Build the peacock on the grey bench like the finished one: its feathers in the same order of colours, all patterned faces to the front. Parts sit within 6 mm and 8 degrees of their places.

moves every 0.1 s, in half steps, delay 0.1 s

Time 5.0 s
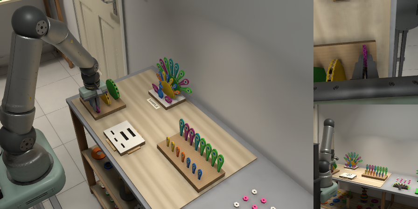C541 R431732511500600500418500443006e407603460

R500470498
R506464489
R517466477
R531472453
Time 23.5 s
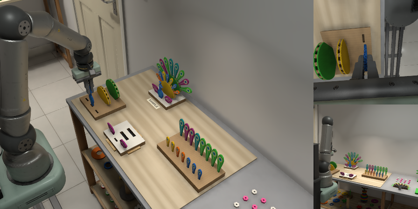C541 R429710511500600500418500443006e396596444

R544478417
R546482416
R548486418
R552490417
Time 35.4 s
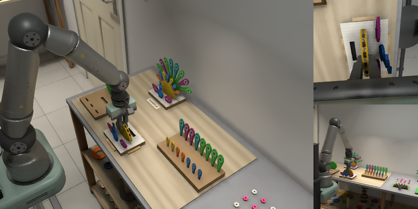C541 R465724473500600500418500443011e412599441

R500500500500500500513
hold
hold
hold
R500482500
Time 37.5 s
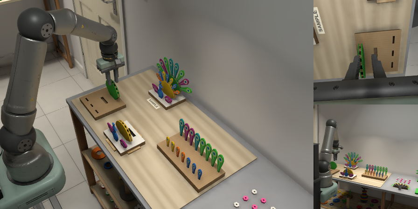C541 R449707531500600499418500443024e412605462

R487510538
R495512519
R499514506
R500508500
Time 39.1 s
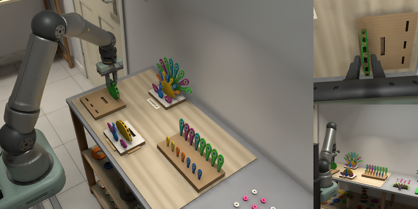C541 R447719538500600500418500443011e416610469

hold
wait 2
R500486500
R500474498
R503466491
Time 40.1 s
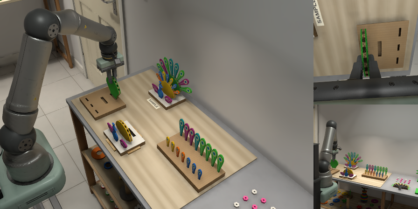C541 R451709529500600501418500443011e413605461

R536492414
R537498412498500500500
R537502412
R537504412
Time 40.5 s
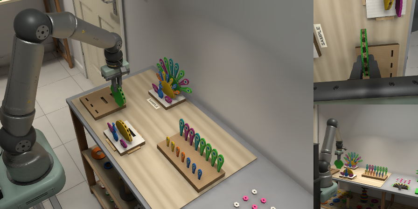C541 R459709510500600500418500443011e411601451

R537504412
R537504412
R537504412
R534504418
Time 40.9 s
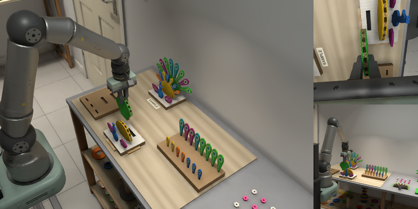C541 R467709491500600500418500443011e410599444

R530506429
R523508448
R515512465
R508514483
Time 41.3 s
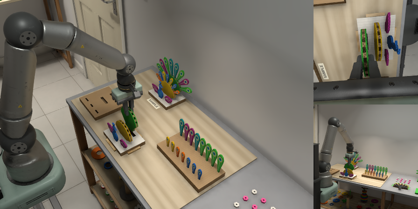C541 R472711479500600500418500443011e410599440

R501514496
R500512502
R500508502
R500504500
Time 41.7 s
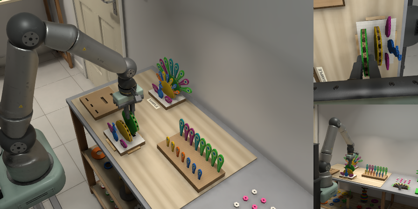C541 R473714478500600500418500443011e412599441

hold
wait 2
R500504502
R500506502
R500510500
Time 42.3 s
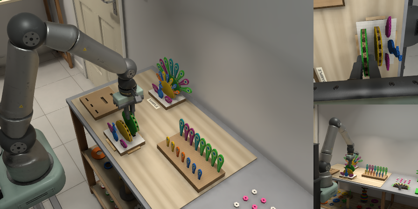C541 R473715478500600500418500443011e412600441

R500510500
R500510500
R498512500
R498512500
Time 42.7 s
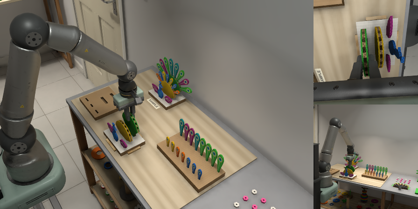C541 R472717478500600500418500443011e414600442

R500512500
R500510500
hold
hold
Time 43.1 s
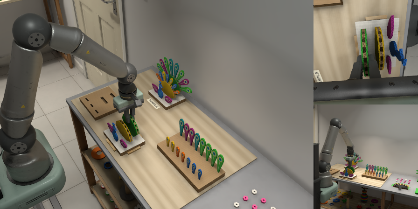C541 R472719478500600500418500443011e415600442

R500500500500500500513
hold
hold
hold
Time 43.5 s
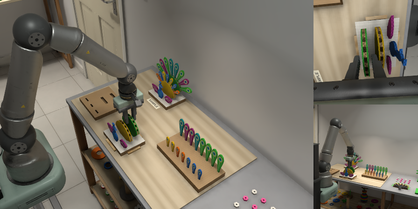C541 R472719478500600500418500443024e415600442

hold
hold
hold
hold
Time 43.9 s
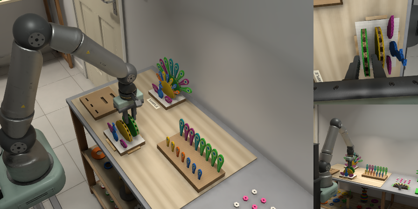C541 R472719478500600500418500443024e415600442

R500484500
R502466500500500500494
R504458497
R509460493
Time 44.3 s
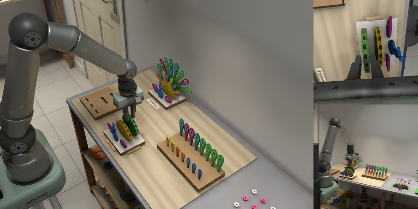C541 R473713478500600500418500443018e411599441

R527466480
R547474465
R565486450
R574496440
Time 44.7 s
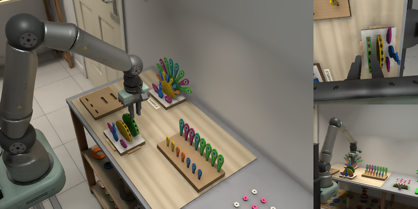C541 R482707471500600500418500443018e413599439

R580504438
R580510438
R580514438
R578516440
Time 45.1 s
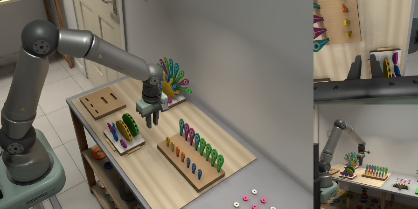C541 R500709457500600500418500443018e425604437

R578516440
R578518440
R575520444
R565520450
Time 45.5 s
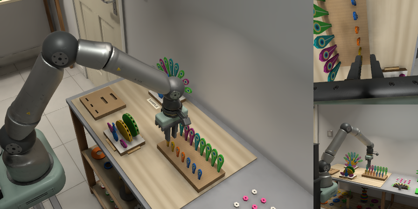C541 R517713444500600500418500443018e438611433

R549520462
R531522475
R515520490
R506516497
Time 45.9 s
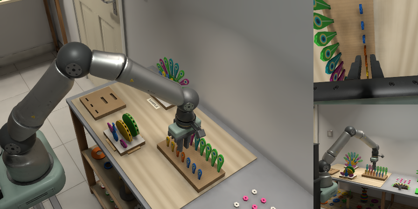C541 R524718438500600500418500443018e445617431

hold
hold
hold
R500518500
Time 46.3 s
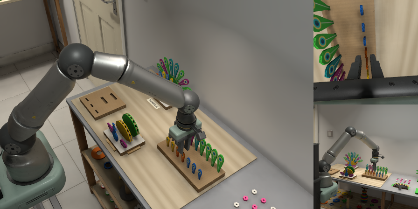C541 R524718438500600500418500443018e445617431

R500536500
R500540500
R498532500
R498518500
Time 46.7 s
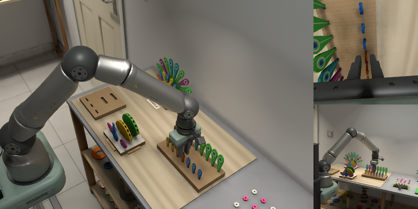C541 R524726438500600500418500443018e448619431

R500506500
hold
R500500500500500500488
hold
hold
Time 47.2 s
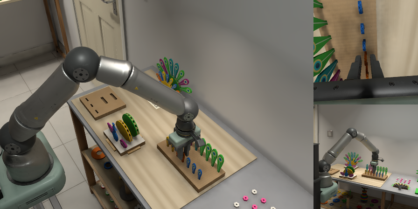C541 R524727438500600500418500443005e448620431

hold
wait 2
R500486500
R500470500e489488506
R500454500e483484507
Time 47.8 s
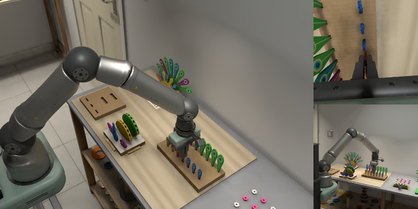C541 R524725438500600500418500443005e447618432

R496446501
R482434501493500497500
R464428505489500492500
R444432518482500487500
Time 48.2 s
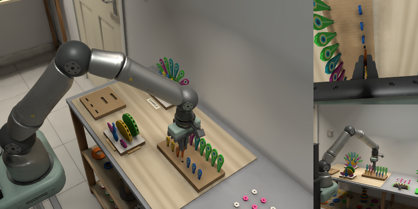C541 R522712438502600497418500443005e438611433

R431440526475500483500
R423452538473500482500
R419462542473500482500
R421470550473500484500
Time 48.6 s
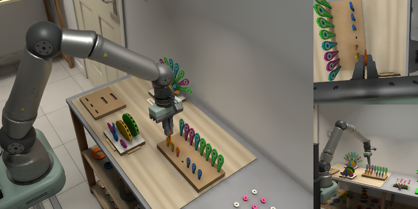C541 R506700445515597479418501443005e417601439

R421476554475500483500
R424484558475500483500
R424488560475502483500
R425496564476502485500
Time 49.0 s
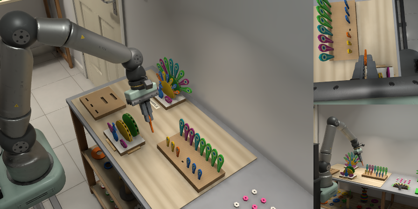C541 R489695457528588461418501443005e404597442

R425502566476500485500
R429508567478500485500
R431516567478500485500
R431524567478500485500
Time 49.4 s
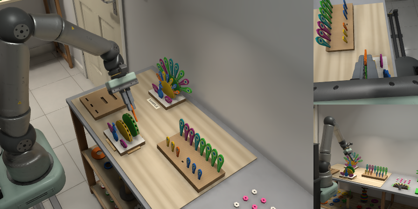C541 R473696472538576447418500443005e402598449

R433530567478500485500
R437538566480502485500
R441546563482502487500
R450554558484500490500
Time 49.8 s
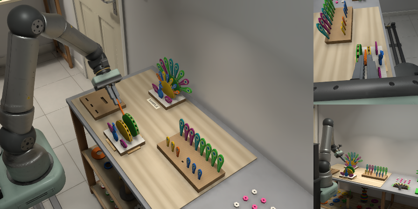C541 R458703486546561435418501443005e406605467

R458556547489500494500
R474548528
R488538512498500500500
R500526498
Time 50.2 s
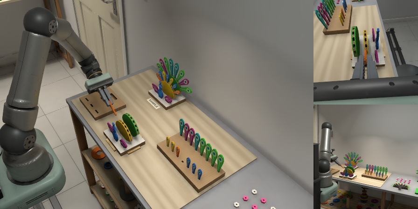C541 R450714495548554431418500443005e408613480

R505514493500500500500
R505506491
R505504495
R504502497
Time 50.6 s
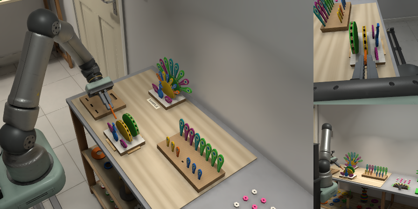C541 R451717494548554431418500443005e409614480

hold
hold
hold
R500500498
R501502494
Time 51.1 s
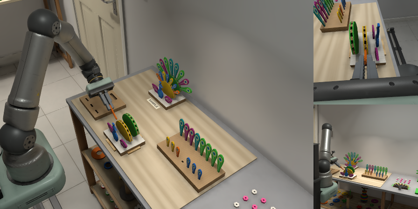C541 R451717493548554431418500443005e409614480

R505504491
R505506493
R505508493
R505508491
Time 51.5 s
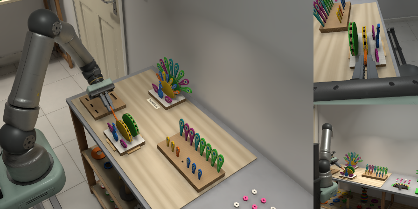C541 R452718492548554431418500443005e409614480

R505506491
R505504493
R507506493
R507506491
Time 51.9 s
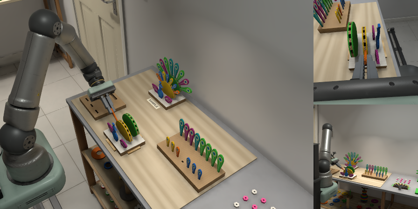C541 R454719490548554431418500443005e410614480

R505506491
R505506493
R505506493
R503504493
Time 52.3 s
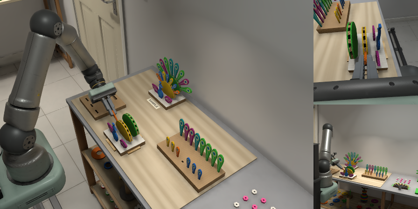C541 R455721488548554431418500443005e411614480

hold
hold
R500500502500500500513
hold
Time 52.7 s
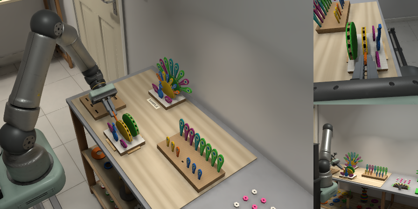C541 R455721488548554431418500443009e411614480

R500500500
hold
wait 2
R492490513
R483480525
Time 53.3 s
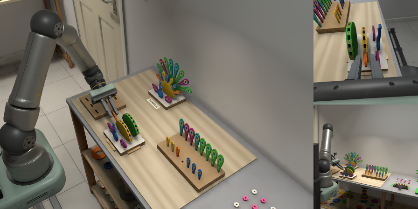C541 R455721488548554431418500443018e410614480

R483474525
R492472515
R510468497502500502500
R529466476507500503500
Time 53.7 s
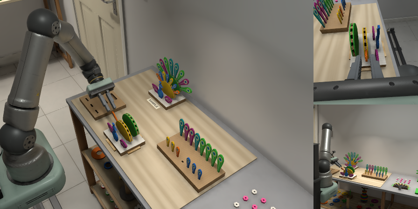C541 R452715492548554431418500443018e408612477

R550468454511500508500
R562472442516500512500
R569478437522500515500
R571486435525500517500
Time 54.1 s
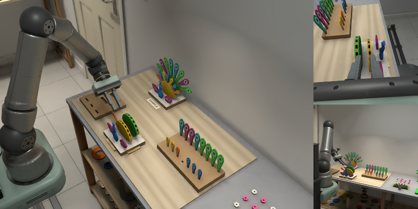C541 R464708482544564437418500443018e409604462

R571492435525500517500
R571494437523500517500
R571496435523500517500
R573500435524500515500
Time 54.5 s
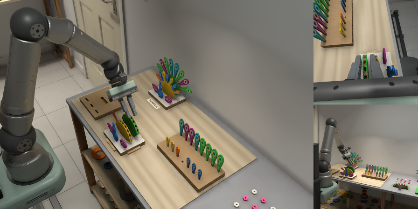C541 R480707468534580450418499443018e410600449

R573504436524500515500
R571504437522500515500
R571506437520500515500
R573508436522498515500
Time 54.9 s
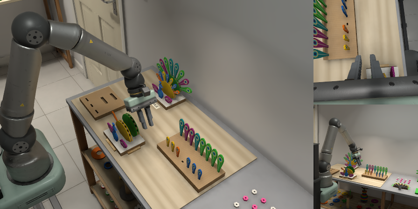C541 R496707453524591465418500443018e417601442

R575510436522498515500
R573510436522500515500
R572510441520500515500
R574512440520500513500
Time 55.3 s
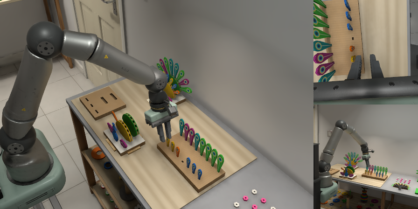C541 R512709440512597481418500443018e430607434

R574514438520500513500
R574516438520500513500
R570518441516500510500
R565520448511500506500
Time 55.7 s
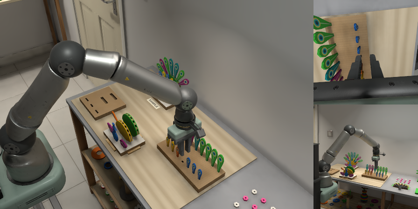C541 R528712426502600496418500443018e446618424

R549520460
R533522475
R515520490
R505516495
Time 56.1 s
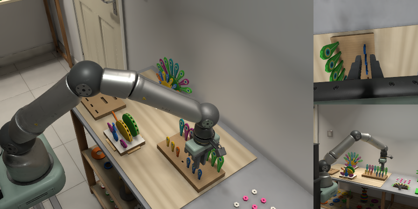C541 R538717419500600500418500443018e454626420

R500508498
hold
hold
R500518500
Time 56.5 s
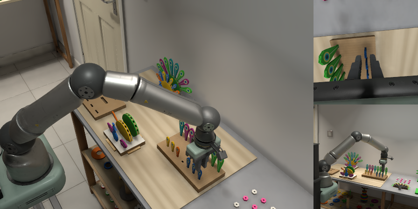C541 R538719418500600500418500443018e454626420

R500536500
R500540500
R500532500
R500518500
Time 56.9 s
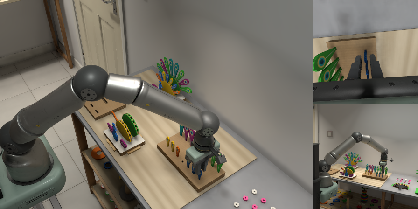C541 R538725418500600500418500443018e456628420

hold
R500500500502500500500
R500500502502500500489
hold
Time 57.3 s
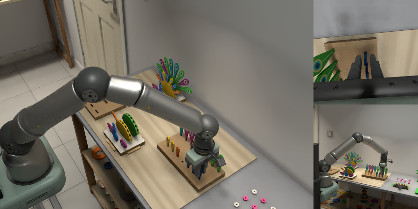C541 R538727418500600500418500443016e456629420

hold
R500500500500500500497
hold
hold
